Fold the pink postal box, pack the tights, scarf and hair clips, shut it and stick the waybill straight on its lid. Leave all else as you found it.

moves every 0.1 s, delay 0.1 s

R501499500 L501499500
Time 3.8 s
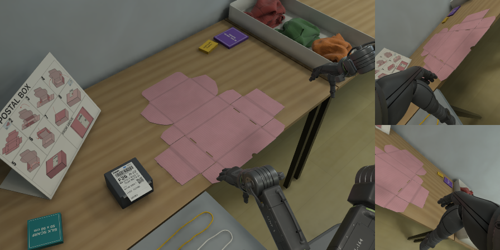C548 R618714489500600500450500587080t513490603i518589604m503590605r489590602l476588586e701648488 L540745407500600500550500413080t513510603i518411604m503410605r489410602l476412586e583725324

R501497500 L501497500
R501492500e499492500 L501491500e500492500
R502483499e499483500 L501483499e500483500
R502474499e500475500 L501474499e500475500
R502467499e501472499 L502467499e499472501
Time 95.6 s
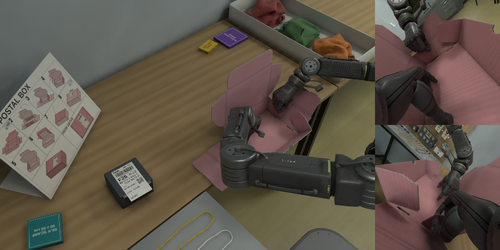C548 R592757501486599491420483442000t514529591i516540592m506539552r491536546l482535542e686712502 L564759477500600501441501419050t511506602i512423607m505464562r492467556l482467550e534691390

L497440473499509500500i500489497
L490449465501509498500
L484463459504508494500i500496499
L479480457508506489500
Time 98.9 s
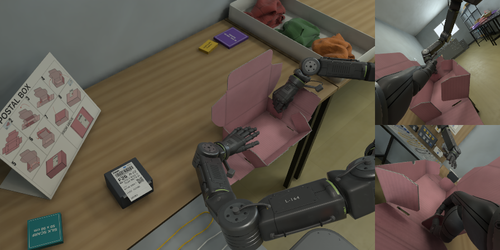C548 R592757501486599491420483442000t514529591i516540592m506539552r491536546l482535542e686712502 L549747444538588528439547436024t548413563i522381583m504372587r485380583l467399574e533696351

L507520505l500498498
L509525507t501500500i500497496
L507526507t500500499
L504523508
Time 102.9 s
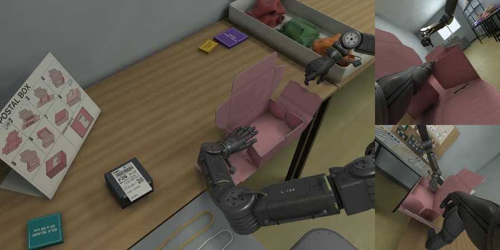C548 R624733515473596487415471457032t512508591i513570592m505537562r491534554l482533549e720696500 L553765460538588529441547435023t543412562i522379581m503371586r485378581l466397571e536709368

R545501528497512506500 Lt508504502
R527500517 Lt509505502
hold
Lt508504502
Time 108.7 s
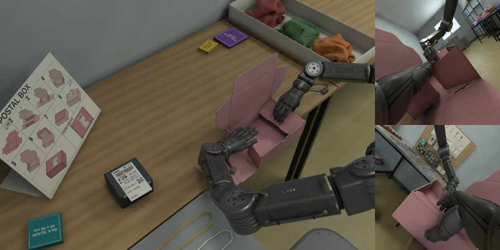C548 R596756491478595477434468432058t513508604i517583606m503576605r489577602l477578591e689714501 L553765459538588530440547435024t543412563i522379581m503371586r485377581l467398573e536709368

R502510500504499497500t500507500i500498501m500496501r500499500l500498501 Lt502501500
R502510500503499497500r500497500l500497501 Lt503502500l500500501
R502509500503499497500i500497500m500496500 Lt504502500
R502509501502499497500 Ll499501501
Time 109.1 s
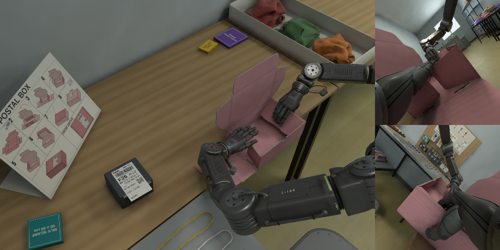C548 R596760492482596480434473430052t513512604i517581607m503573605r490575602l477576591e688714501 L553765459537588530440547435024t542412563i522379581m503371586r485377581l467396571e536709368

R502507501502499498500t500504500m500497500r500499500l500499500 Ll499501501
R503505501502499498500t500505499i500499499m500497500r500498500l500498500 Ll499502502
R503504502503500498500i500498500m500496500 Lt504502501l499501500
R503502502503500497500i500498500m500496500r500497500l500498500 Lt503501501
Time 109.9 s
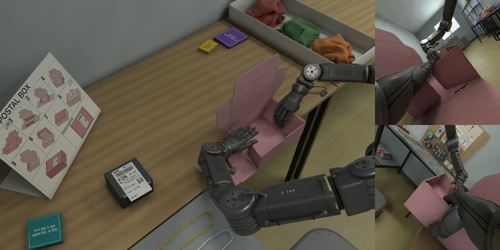C548 R598762493486598485434480428039t513520604i517575606m503570605r490570602l477571592e688712502 L553765459537588530440547435024t544412563i522379581m503371586r485377581l467398573e536709367

R504500501502499498500t501507499i500496500m500494500r500497500l500498500 Lt501501500l499499498
R504499501t501507499i500496500m501493500l500498500 Lt501501501
R503499501501499499500t501507498i500495500m501492499r500497500l500498500 Ll499499498
R502498500500499500500t500508498i500494500m501491499r500497500l500497500 Ll499499498
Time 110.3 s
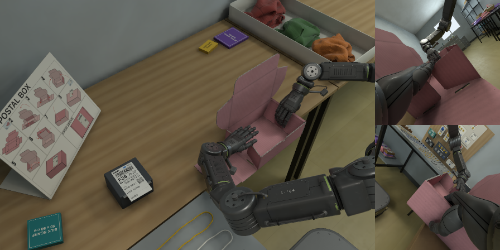C548 R599762493488598487434482427030t513527603i517571606m503568606r490567602l477569592e688711502 L553765459537588530440547435023t542412562i522379581m503371586r485377581l467397573e536709367

R501499500500499500500t500508497i500494499m500491498r500497500l500496500 Lt501501501l499499497
R501499500t500510497i500494499m500491498r500496500l500496500 Lt500500501l499499497
Rt501512497i500494499m500491498r500496500l500496500 Lt499500501l499499496
Rt501512496i500494499 Ll499498496
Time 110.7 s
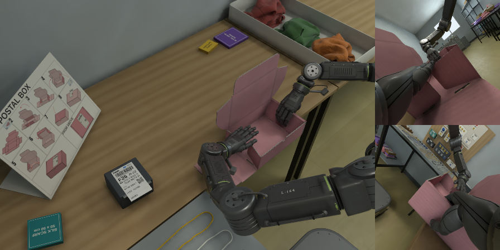C548 R600762493489598487435483426023t513530602i517566605m503564605r490563602l477564592e688711502 L553765459537588530440547435023t541411562i522379581m503371586r485377581l466396571e536709367

Rt501514495i500493499m501490498l500498500 Ll499498495
Rt502516494i500493499m501490498r500498500l500498500 Ll499500498
Ri500493500m500493500r500493500l500493500 Lr500501501l500501501
Ri501494501m500491500r499488497l500488499 Ll500502502
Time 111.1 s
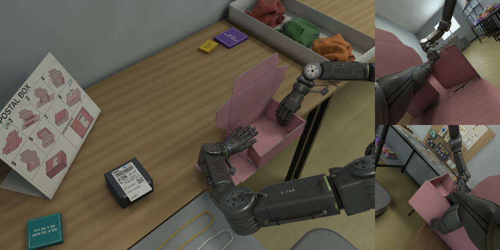C548 R600762494489598487435483426020t513530603i517565605m503562606r490561603l477561592e689711502 L553766459538588529440547435023t540411562i522379581m503371586r485377580l465394566e536709367

Rt501516494r500488496l501488498 Ll500502503
Rl503489497
Rt501518493m500493499r501491497l503489497 Ll500501503
Ri500496500r501493498l503489497 Lt502501501l500501503
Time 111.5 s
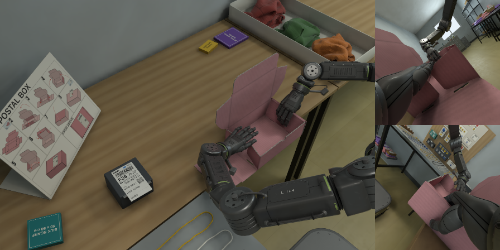C548 R600762493489598487436483425020t514528604i518563606m503560607r489557602l476553591e688711502 L553766459538588529441547435023t539411562i522379581m503371586r485378582l466395568e536709367

Rt501519492m500494500 Lr500501500
Ll500502503
Ri500496500m500494500r500494498 Ll500503504
Ri500495500m500493499 Lt502501500r500499500
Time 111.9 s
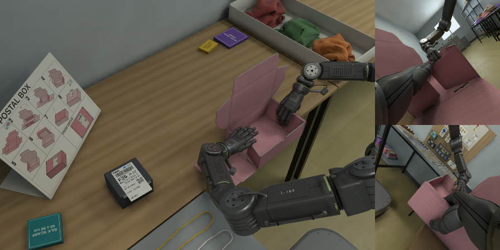C548 R599762493489599487436483425020t514528604i518562607m503560608r489557602l476552591e688711502 L553765459537588530440547435023t540411563i522379581m503371586r485379582l466395569e536709367

Ll500502502
Ll500502502
hold
Ll500502502
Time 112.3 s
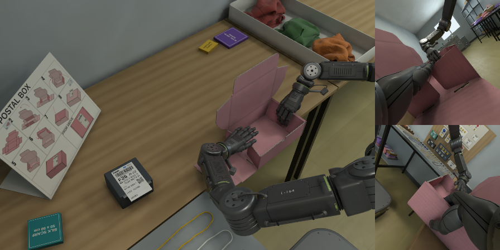C548 R599762493489598487436483425020t514528604i518562607m502559609r488556602l476552591e688711502 L553765459537588530440547435023t539411562i522379581m503371586r485378582l466397571e536709367

Ri500498500m500496499r501497499l502493498
Ri500488498m501488497r501490498l504490496 Lt502500500
Rr501489497 Ll500502503
Lt501500500
Rt501522491i499491498m500491497r501492497 Ll500501502
Ri499492499 Ll500501502
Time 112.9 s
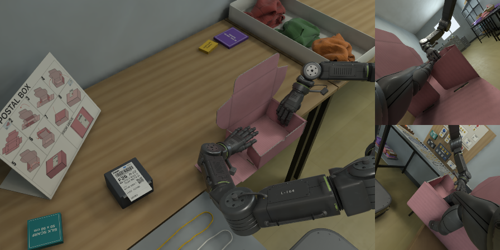C548 R599762493489598487436483425019t514526604i518559607m503557608r488554602l477550590e688711502 L553765459537588530440547435023t540411562i522379581m503371586r485378582l467397572e536709367

Rm500493498
Ri500494499l503492497 Lt502501501l500501502
Ll500502502
Ll500503503
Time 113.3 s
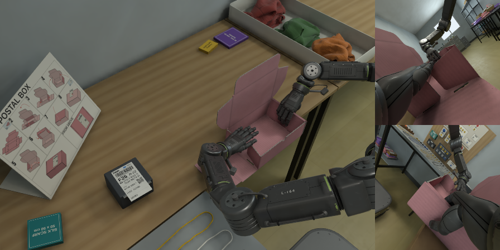C548 R600762493489598487436483425017t514527604i518558607m503556608r488553601l476549590e688711502 L553765459537588530440547436023t540411563i522379581m503371586r485378582l467396571e536709367

Lt502501500l500504504
Ll499500500
hold
Ll499498497
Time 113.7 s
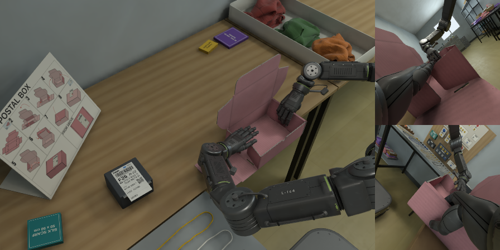C548 R600762493489598487436483425016t513527604i518558607m503555608r488552601l476549590e688711502 L553765459537588530440547436023t540411562i522379581m503371586r485378582l467399574e536709367

Lt502500500
Rr501492499l504490496 Ll499500499
Ri500492499m501487495r502488494 Lt501500500
Rr502488494 Ll499500498
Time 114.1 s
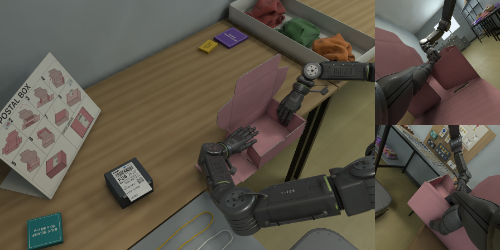C548 R600762493489598487436483425016t513527604i518557607m503555608r488552602l476548590e688711502 L553765459537588530440547436023t542411562i522379581m503371586r485378582l467397573e536709367

Rm501489495 Lt501501500l499500498
Rt501522491m501492497r501492496l504493496 Ll499500498
Ri500495499 Ll499500497
Rt501522491i500495499m500494498r501494497 Lt502501501
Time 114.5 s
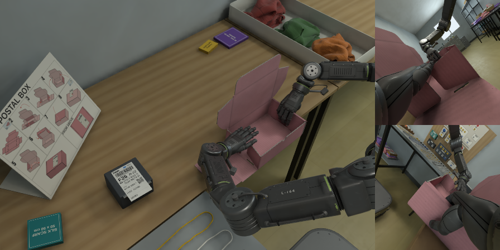C548 R600762493489599487436483425011t513528603i518553607m504550606r489548599l477545589e688711502 L553765459537588530440547435023t540411562i522379581m503371586r485378582l467397572e536709367

Lt502501501l499501499
Lt502501502l499500498
Lt501501502
Ll499500500
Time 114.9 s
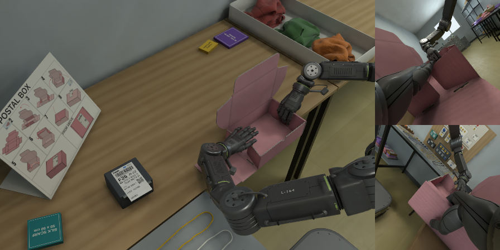C548 R600762494489599487436483425008t513529603i519551606m503549606r490547599l478545589e688711502 L553766459538588529440547435023t541411562i522379581m503371586r485378582l466397569e536709368

Lr500502502
Ll500500502
hold
Ri500499499m500499499r501496499l502496498 Lr500499498
Ri499490496m501488493r501489493l504491495
Rm501487493 Lt501501501l500501502
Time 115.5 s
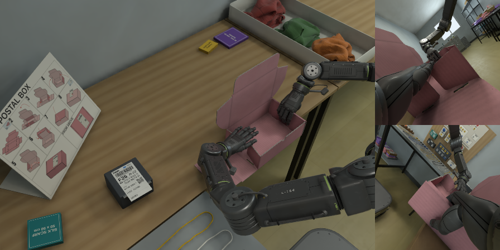C548 R600762494489599487436483425006t513530603i519550606m504547605r490545599l478544588e688711502 L553765459538588529440547435023t541411562i522379581m503371586r485379583l466396569e536709368

Rm500489494 Lr500499499
Rm500492496r502493496 Lt502502501l500502503
Rt501521491
Rm501493496 Lt502501501l501502503
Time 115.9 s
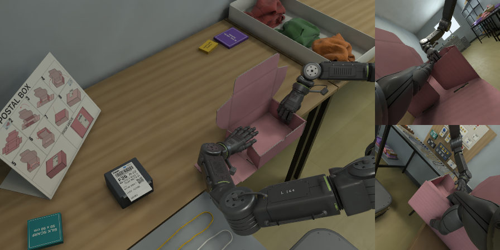C548 R600762493489599487436483425004t514529603i518547605m504545604r489543597l478542587e688711502 L553765459538588530440547435023t539411563i522379581m503371586r485378582l466396570e536709367

Ll501502503
hold
Lt501501501
Ll500502503
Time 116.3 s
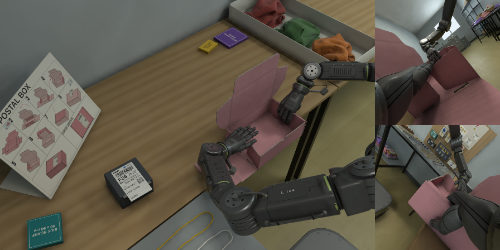C548 R600762493489599487436483425004t514529603i518547605m504545604r490543597l478542587e688711502 L553765459537588530440547435023t540411563i522379581m503371586r485378582l467396571e536709367

Lt501500500
hold
Ll500504504
Ll500505504
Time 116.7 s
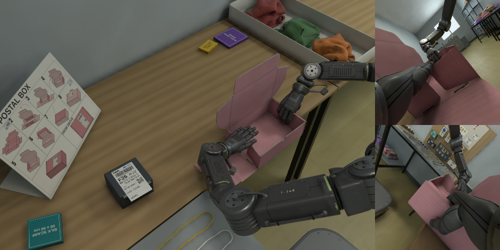C548 R600762493489599487436483425004t514529603i518547605m504545604r490543597l478542587e688711502 L553765459537588530440547435023t541411563i522379581m503371586r485378582l467398574e536709367

Rt499505499i499501500m499502501r500508505l499507504 Ll499504503
R503500501498502502500i499498500m499501501 Ll499500500
R504501501497502503500t500508499i499496499r500505503 Lt501501500l499498498
R503504501m500497499 Lt502501500
R502508500i500493498m501496498
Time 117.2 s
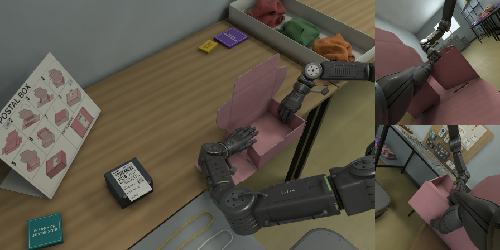C548 R600762494487598485435480427005t513530604i517549606m503548605r490550602l477549591e690712502 L553765459537588530440547435023t540411562i522379581m503371586r485378582l466398572e536709367

R502510500m501495498
R502512500t500506498r500501500
R502513500i499494498 Lt502501501
R502513500
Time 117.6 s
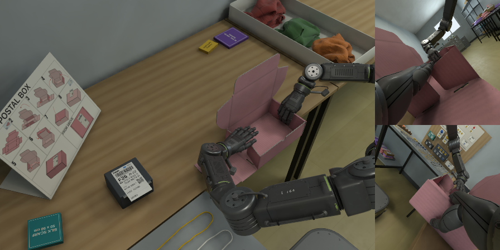C548 R600763494486598484435479427005t513531604i518549606m504547605r490550601l477549591e689713501 L553765459537588530440547435023t539411562i522379581m503371586r485378582l466397571e536709368

Ll500501502
hold
Ll500501501
Rt500507498m500498499
